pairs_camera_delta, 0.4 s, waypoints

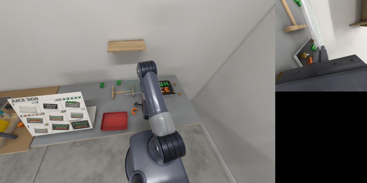R 51 2 821, -12 -75 65, -2 -65 -76, 5. Base. Head -8 52. Camera 749, 0 -61 -79

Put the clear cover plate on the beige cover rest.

position x=-159 y=+19 z=-17 rotation rx=+0.6 ry=-0.2 rz=-0.5 grip=-5 | base forward=+0 left=+0 turn_left=+0.0 | head pan=+0.1 tilt=+0.0
